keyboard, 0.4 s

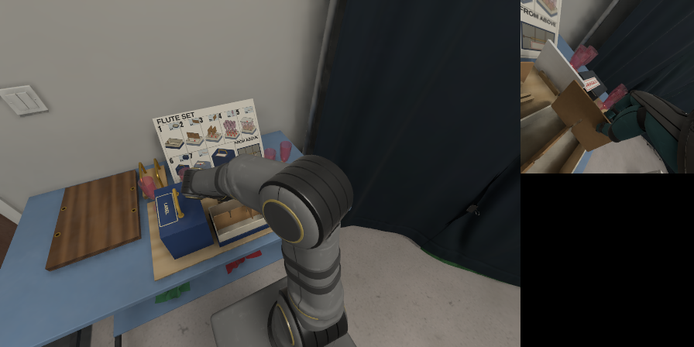R -37 531 413, 16 98 9, 83 -18 53, 0, tips 14 34 104, 17 43 105, 3 42 104. Base. Camera 1512, 0 71 71, 100 0 0

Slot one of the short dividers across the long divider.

> f36
